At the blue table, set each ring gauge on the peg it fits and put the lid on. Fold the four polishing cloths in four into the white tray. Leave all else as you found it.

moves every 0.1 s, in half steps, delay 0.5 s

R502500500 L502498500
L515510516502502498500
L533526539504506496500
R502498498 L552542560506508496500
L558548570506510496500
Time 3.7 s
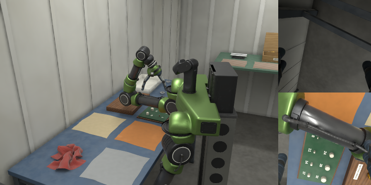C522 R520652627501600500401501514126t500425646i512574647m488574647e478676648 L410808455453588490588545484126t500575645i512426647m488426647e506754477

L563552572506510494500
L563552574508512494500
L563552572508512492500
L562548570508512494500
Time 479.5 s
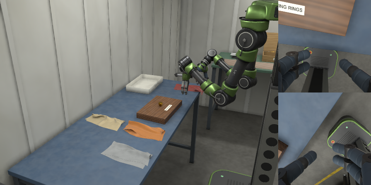C522 R616677720489596473595518525026t500478645i512522646m488521646e689660677 L579675673500600499538501592049t500534645i512467646m488467646e624656598

R546526550511530528500t500496500m500504500
R546528550511532526500t500494500i500507500m500507500
R544528551513532526500t500496500i500505500m500504500
R544528551513532526500t500493500i500507500m500507500
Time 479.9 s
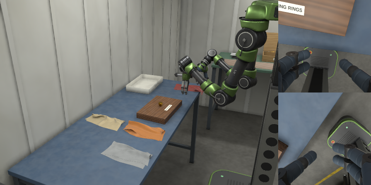C522 R616678720488596474595518524027t500477645i512522646m488521646e689660676 L579675673500600499538501592049t500534645i512467646m488467646e624656598

R544528551513530526500t500496500i500504500m500504500
R544528551513530526500t500493500i500507500m500508500
R544530551513530526500t500496500i500504500m500504500
R542530549513532526500t500492500i500508500m500508500
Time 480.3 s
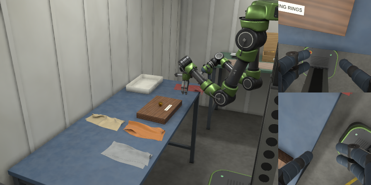C522 R623682729470594483594532509040t500471645i512528646m488528646e694659666 L579675673500600499538501592049t500534645i512467646m488467646e624656598

R540532545511530526500t500496500i500504500m500504500
R537534541511526524500t500494500i500506500m500507500
R535536535509520522500m500504500
R531540531509516520500t500496500i500505500m500505500
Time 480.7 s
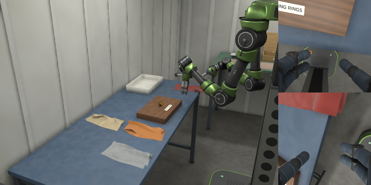C522 R630687739454589497589546494053t500464645i512534646m488534646e693657657 L579675673500600499538501592049t500534645i512467646m488467646e623656599

R529542527507514520500t500497500i500504500
R527544525507512520500t500497500m500503500
R527542523507512520500t500497500i500503500m500503500
R527542523507510520500
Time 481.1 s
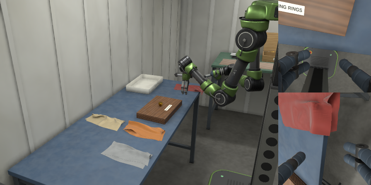C522 R636693747441580512578560483066t500458645i512541646m488541646e689656652 L579675673500600499538501592049t500534645i512467646m488467646e623656599

R525540521507510518500t500498500
R519528515504508514500
Ri500501500
hold
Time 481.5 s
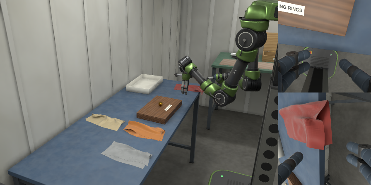C522 R641700753433571521568570479075t500454645i512545646m488545646e686656653 L579675673500600499538501592049t500534645i512467646m488467646e623656599

hold
hold
R488504504
R476506509
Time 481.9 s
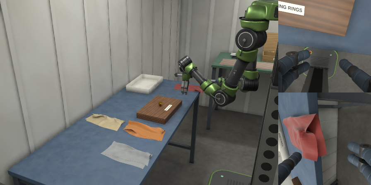C522 R645707757427563527559578478079t500451645i512547646m488547646e684657657 L579675673500600499538501592049t500534645i512467646m488467646e623656599

R468508511
R466508511
R466506511
R466504511
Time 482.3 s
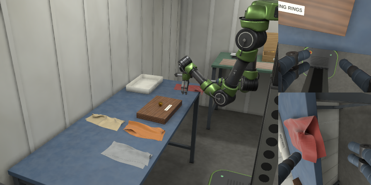C522 R646707757427562528558579478079t500451645i512548646m488547646e684657658 L579675673500600499538501592049t500534645i512467646m488467646e623656599

R470502511
R472500511
R472498511
R472496511
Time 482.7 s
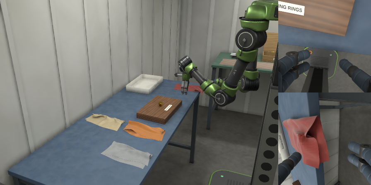C522 R640709759427562528558578478080t500451645i512548646m488547646e686658659 L579675673500600499538501592049t500534645i512467646m488467646e623656599

R472496511
R472496511
R472498511
R474498509
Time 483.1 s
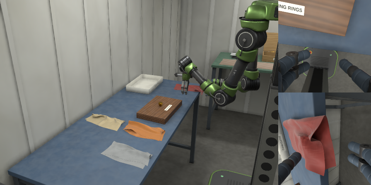C522 R635709762427562528558578478080t500451645i512548646m488547646e687658661 L579675673500600499538501592049t500534645i512467646m488467646e623656599

R482498505
hold
hold
hold
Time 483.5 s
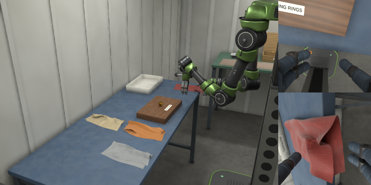C522 R630709764427562528558578478080t500451645i512548646m488547646e689659664 L579675673500600499538501592049t500534645i512467646m488467646e623656599

R502496498i500499500m500499500
R504496498t500505500i500496500m500496500
R506496498t500503500
R506496498t500505500i500495500m500495500
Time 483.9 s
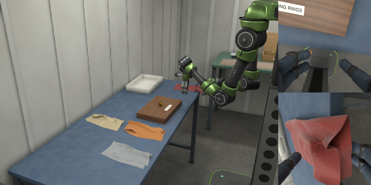C522 R627709765427562528558578478080t500451645i512548646m488547646e689659665 L579675673500600499538501592049t500534645i512467646m488467646e623656599

Rt500505500i500495500m500495500
R504496496t500505500i500495500m500495500
R504496496t500505500i500495500m500495500
R506496496t500505500i500495500m500495500
Rt500505500i500495500m500495500
R506496496t500505500i500495500m500495500
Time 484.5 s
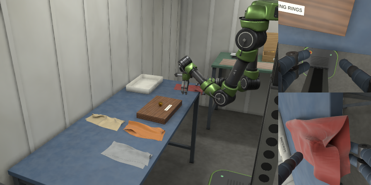C522 R627709765427562528558578478073t500454645i512544646m488544646e689659665 L579675673500600499538501592049t500534645i512467646m488467646e624656599

Rt500505500i500495500m500495500
R506496496t500505500i500495500m500495500
Rt500505500i500495500m500495500
R506496496t500505500i500495500m500495500
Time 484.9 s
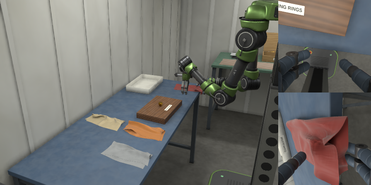C522 R628708765427562528558578478061t500460645i512538646m488538646e689659665 L579675673500600499538501592049t500534645i512467646m488467646e623656599

Rt500505500i500495500m500495500
R504496496t500504500i500495500m500495500
Rt500506498i500496499m500496499
Rt500503500i500497500m500497500
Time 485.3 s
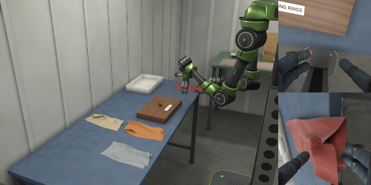C522 R628708765427562528558578478050t500466646i512533646m488533646e689659664 L579675673500600499538501592049t500534645i512467646m488467646e623656599

R502498498t500503500
Rt500509498i500493499m500493499
Rt500502500i500499500m500499500
R502498498t500507498i500494499m500494499
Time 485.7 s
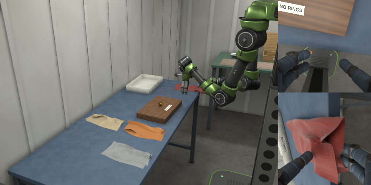C522 R629708764427562528558578478038t500472646i512527646m488527646e689659664 L579675673500600499538501592049t500534645i512467646m488467646e623656599

Rt500499502i500499501m500499501
Rt500503500i500497500m500497500
R502498498t500510497i500492498m500492498
Rt500501500i500499500m500499500
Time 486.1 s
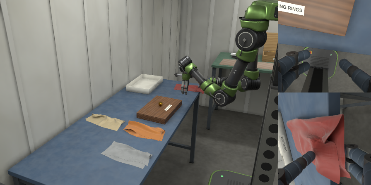C522 R629707764427562528558578478030t500477645i512524646m488524646e689658664 L579675673500600499538501592049t500534645i512467646m488467646e623656599

R502496498t500506498i500495499m500495499
Rt500497502i500502501m500501501
Rt500505499i500496499m500496499
R502498498t500509497i500492498m500492498
Rt500516493i500487496m500487496
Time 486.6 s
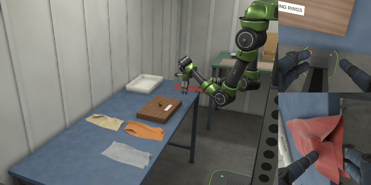C522 R629707764427562528558578478018t500483644i512518646m488518646e689658664 L579675673500600499538501592049t500534645i512467646m488467646e623656599

hold
Rt500504499i500492498m500495499
R500498500t500498502i500497499m500499500
Rt500495504i500500501m500502502
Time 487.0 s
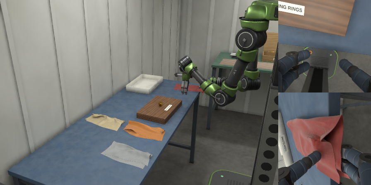C522 R629707764427562528558578478013t500486644i512516645m488516646e689658663 L579675673500600499538501592049t500534645i512467646m488467646e623656599

R500498500
Rt500498502i500499501m500501501
R502498498m500499500
Rt500501500i500498500
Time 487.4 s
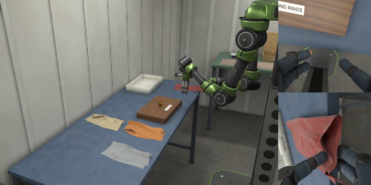C522 R630707764427562528558578478000t500496640i512511644m488508644e689658663 L579675673500600499538501592049t500534645i512467646m488467646e623656599

Rm500498500
R500498500t500502500i500497500
hold
Rm500499500
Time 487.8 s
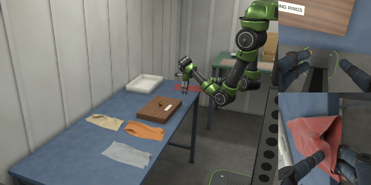C522 R630707764427562528558578478002t500492644i512511645m488510646e689658663 L579675673500600499538501592049t500534645i512467646m488467646e623656599

Rt500502499i500496499m500498499
hold
hold
hold
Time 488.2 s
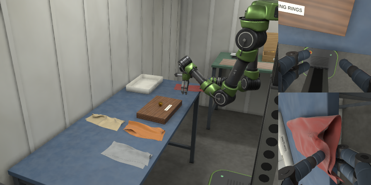C522 R630707764427562528558578478000t500493644i512511646m488509646e689658663 L579675673500600499538501592049t500534645i512467646m488467646e623656599

hold
hold
hold
R496480500498500494500 L494498486500496500500t500499500i500501500m500501500
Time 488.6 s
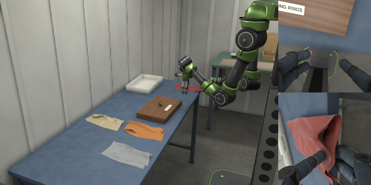C522 R630707764427562528558578478000t500494643i512510646m488508645e689658663 L579675673500600499538501592049t500534645i512467646m488467646e623656599

R490460502496500486500 L487498472500490500500t500500501i500500501m500501500
R486442504493498482500 L483496461500488500500t500496500i500503500m500503500
R482436505493498480500i500497499m500498500 L483496459500486500500t500497500
R478432507493498478500t500503499i500497499m500497499 L483496459500486500500t500494499i500505499m500504500
R472428509493496474500i500496499 L481496459500486500500t500498500i500502500m500502500
R466424511491494472500t500504498i500496498m500496498 L483496461500486500500t500496499i500503499m500503499
R462422513491492472500t500505498i500495498m500495498 L481496461500488500500t500501500i500499500m500501500
R460422513491492472500t500506498i500494498 L483496461500488500500t500497500i500502500m500503500
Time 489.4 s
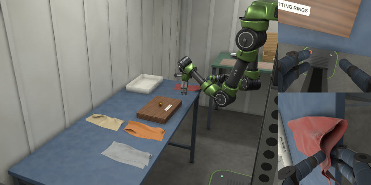C522 R629702764431567526563574476000t500494643i512509646m488508645e689658662 L577675670500600499534501594048t500533646i512468647m488468647e624656597

R458424511491492472500t500507497m500494498 L481498459500486500500t500500501m500502501
R458424509491492472500i500493497m500493497 L483496459500486502500t500496500i500503500m500503500
R456424506491492474500t500508496i500492497m500492497 L483498459498486502500t500499500
R454424504493490476500t500509495i500491496 L483496461498486500500t500496499i500502500m500503499
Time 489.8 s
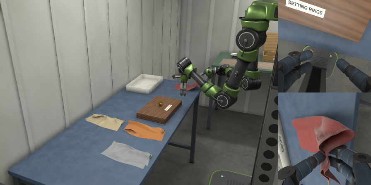C522 R624691766441578521574563475000t500494643i512508646m488507645e690659666 L573674663500600499526501596040t500528645i512472646m488472646e625657594

R452426502495490476500t500510495m500491496 L481496461500486500500t500499500i500502500m500501500
R452428500495490478500t500511495i500491496m500490496 L481496461500486500500t500497500m500502500
R452428498495490478500t500511494i500490495 L481496459500488500500t500500501i500502501
R452428498495488480500t500512494i500489495m500489495 L483496459500488500500t500496499i500503499m500503499
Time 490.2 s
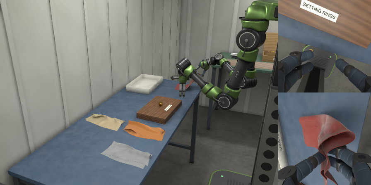C522 R618678768454588514584548475000t500495643i512508646m488507645e687660678 L570674656500600499519501598036t500527645i512473646m488474647e626658591

R452428498495488480500t500513493 L483496459500486500500t500499500i500502500m500502500
R452430494495488478500t500514493i500488495m500488495 L483496461500486500500t500496499i500502499m500502500
R453436486497488480500t500514492i500488494m500488494 L481496461500486500500t500500501i500502501
R453444472497486482500t500515492i500487494m500487494 L481496461500488500500t500496499i500503500m500502500
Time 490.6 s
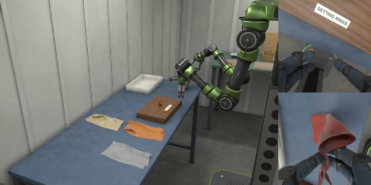C522 R610666769467594508592534479000t500495643i512507646m488507645e680658693 L566673650500600499510501599031t500524645i512476646m488476646e627658589

R455454460500484488500 L481496459500486502500t500500501i500502501
R456462445500482490500 L483496459498486502500t500497500i500502500m500502500
R458468435500480492500 L483496459498486500500t500493498i500505499m500506499
R458472431500480492500 L483498459500486500500t500499499i500502499m500501500
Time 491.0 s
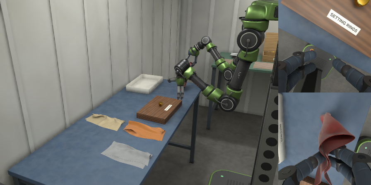C522 R601654769479598504596522484000t500495643i512507646m488507645e669654706 L563673643500600499502501600026t500522645i512478646m488478646e627658587

R458474431500480492500 L483498461500486500500t500495499i500505499m500503500
R458474431500480492500 L483498461500486500500t500502501i500499500m500499500
R458474429500480492500 L483496461500488500500t500497500i500503500m500502500
R458472429500480492500 L481496459500488500500t500501500i500500501m500500501
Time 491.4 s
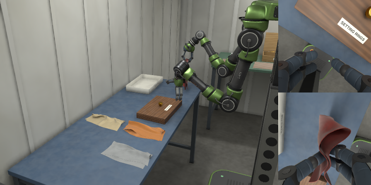C522 R593646764487599502599513493000t500495643i512507645m488507645e660649712 L559672637500600499494501600022t500520645i512480647m488480646e628658585

R458474429500480492500 L481496459500488502500t500495498i500504499m500504499
R460476431500480492500 L483496461498486502500t500501500i500499500m500500501
R462480431500478492500 L483496461498486500500t500496499i500504499m500504499
R464484433500478496500 L483496461500486500500t500501502i500501501m500501501
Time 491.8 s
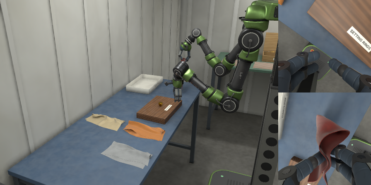C522 R586641752492600500600507505000t500495643i512507645m488507645e653647711 L556672630501600499486501599014t500515644i512484646m488483646e628658584

R468490435500476498500 L481496461500486500500t500499500i500502500m500503499
R470494435500476500500 L483496461500486500500t500501502i500501501m500501501
R472496435500474500500 L483496461498486500500t500498499i500502499m500503499
R472498435500474500500 L483496461500486500500t500492497i500507498m500507498
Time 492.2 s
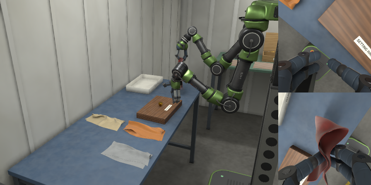C522 R578637740498600500599502517000t500495643i512507645m488507645e645644709 L552672623500600499478501598011t500513643i512486645m488485646e627659583

R472498435500474500500 L483496461500486500500t500501500i500500501m500501500
R472498437500474500500 L483496461500486500500t500497499i500503499m500503499
R472498437500474502500 L483496461498488502500t500502503i500500502m500500502
R472500437498474502500 L483496461498488502500t500499502i500503501m500502501
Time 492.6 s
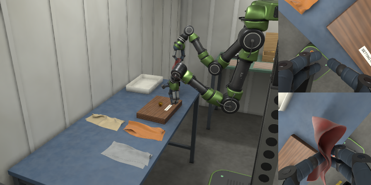C522 R572635729500600500595500531000t500495643i512507645m488507645e640642705 L549671617501600499470501595009t500513644i512487646m488487646e626658582

R472500435498474502500 L483496461500486500500t500499502m500502501
R474498437500474500500 L483496463500486500500t500496500i500505500m500505500
R474498439500476500500 L483496465500488500500i500502500m500502500
R482498457500484500500 L489498474500492500500t500494497i500505498m500504498
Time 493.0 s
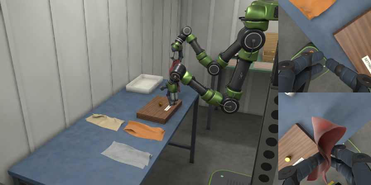C522 R566635718500600500589500545000t500495643i512507645m488507645e636641701 L545671610501600499462501593004t500511644i512490646m488490645e625658581

L496498486t500488494i500510495m500509496
Lt500482490i500515492m500514493
Lt500485492i500513494m500512494
R504498502i500487494 Lt500493497i500507498m500506498
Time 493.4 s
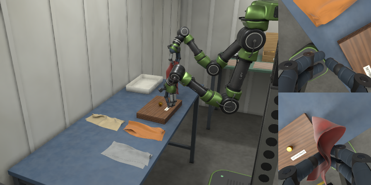C522 R561635707500600500581500559000t500495643i512507645m488507645e633640697 L542670603501600499455501589000t500509646i512493647m488493647e624658580

Lt500500501i500501500m500501500
Lt500503502i500499501m500498501
L502498500t500502501m500499500
R504498502 L504498502
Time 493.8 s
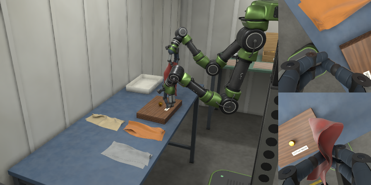C522 R558635701500600500577500564000t500495643i512507645m488507645e631639695 L540670600501600499452501588000t500503643i512497645m488497645e623658579

Lm500501500
Li500501499
hold
Lt500499500i500502500
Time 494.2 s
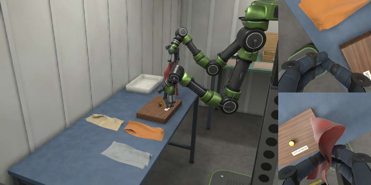C522 R558635702500600500577500564000t500495643i512507645m488507645e631639695 L540670600501600499452501588000t500504644i512496646m488496646e623658579

L502498500i500502500
hold
Li500502499m500502500
Lt500498500
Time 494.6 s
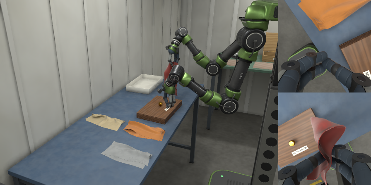C522 R558635702500600500577500564000t500495643i512507645m488507645e631639695 L540670600501600499452501588000t500505644i512496646m488496646e623658579

Lm500502499
hold
Lt500499500i500501500
Lm500501500
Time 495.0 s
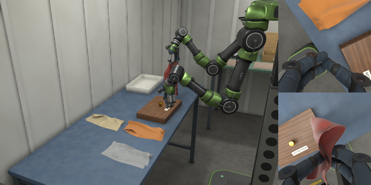C522 R558635702500600500577500564000t500495643i512507645m488507645e631639695 L540670600501600499452501588000t500505645i512497647m488496646e623658579

hold
hold
Li500501499
Rm500487494
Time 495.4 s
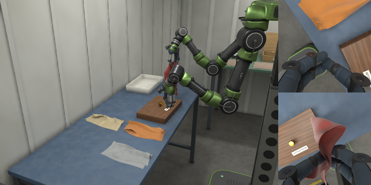C522 R558635702500600500577500564000t500495643i512507645m488507645e631639695 L540670600501600499452501588000t500504645i512496647m488496646e623658579

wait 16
B503499500
B511496500
B523492500
B534487500
L494502508498500500500 B543484500
B549482500
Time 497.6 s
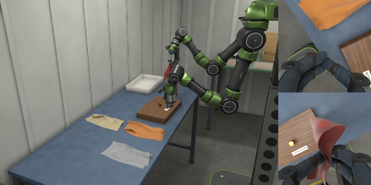C522 R558635702500600500577500564000t500495643i512506645m488507645e631639695 L540670600501600499452501588000t500504645i512496647m488496647e623658579

B551482500
L504498498 B550482500
B547483500
B541485500
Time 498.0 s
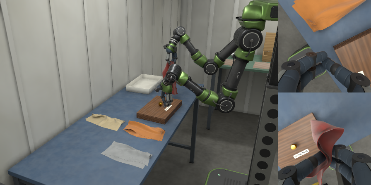C522 R553634707499600501577500564000t500495643i512506645m488507645e625639701 L535670605501600499452501588000t500504645i512496647m488496647e616658586

B532488500
B521492500
B510496500
B506495500
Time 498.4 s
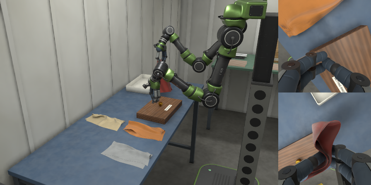C522 R536635724500600500577500564000t500495643i512506645m488507645e609639717 L518670622501600498452502588000t500504645i512496647m488496647e601658601

B511488500
B522477500
Rt500516491m500487494 B531468500
B538461500
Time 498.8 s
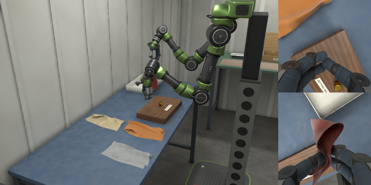C522 R525635735500600500577500564000t500495643i512506645m488507645e599639727 L507670633501600498452502588000t500504645i512496647m488496647e591658612

B543456500
B546453500
B545453500
B542456500
